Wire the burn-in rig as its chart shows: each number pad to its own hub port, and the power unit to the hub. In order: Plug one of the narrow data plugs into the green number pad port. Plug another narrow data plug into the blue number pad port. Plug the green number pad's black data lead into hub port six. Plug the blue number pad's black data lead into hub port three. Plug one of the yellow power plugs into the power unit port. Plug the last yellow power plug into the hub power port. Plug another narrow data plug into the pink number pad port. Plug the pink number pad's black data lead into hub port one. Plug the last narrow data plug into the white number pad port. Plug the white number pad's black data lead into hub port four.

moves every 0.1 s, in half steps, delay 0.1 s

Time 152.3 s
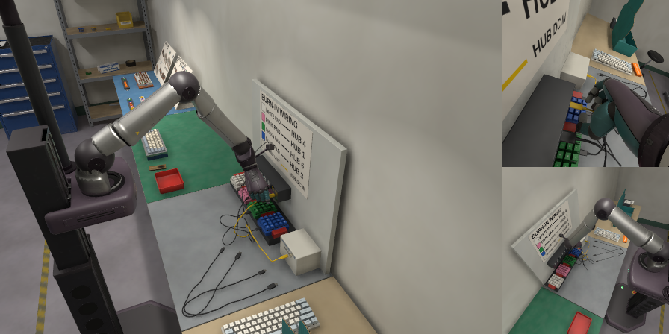C533 R506719531527596511522505403011t518528607i517566608m506543574r490540566l479539559e440599520

R474458485
R450456474500498500500
R424464458500490500500
R406478444498482500500
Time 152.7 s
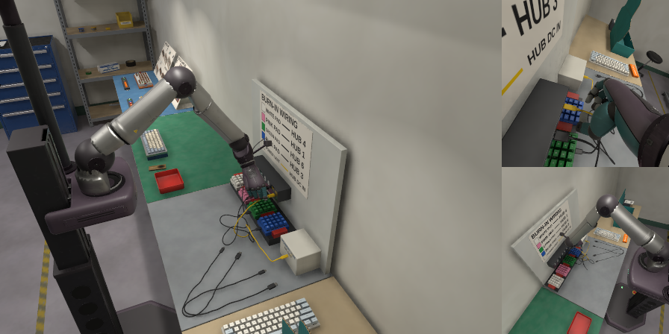C533 R503713529527596511522505403011t518528607i517565608m506543574r490540566l479539559e437593518

R396496433496468501500
R396512429496460501500
R404526430496454501500
R414536433496452503500e476492531
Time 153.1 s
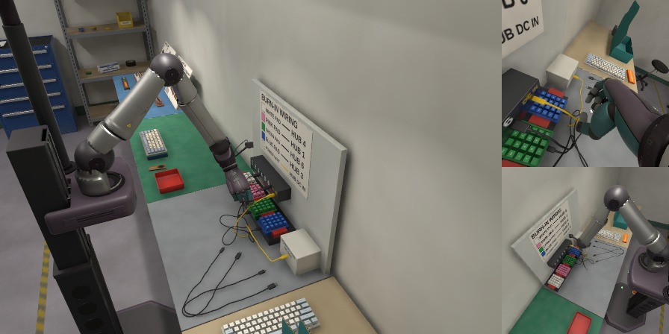C533 R489711521526596513534504406011t518528607i517565608m506543574r490540566l479539559e429583517

R423546437496452503500e499510524
R432554440496454503500e536526485
R436562444496454503500e567542445
R444576445498450500500
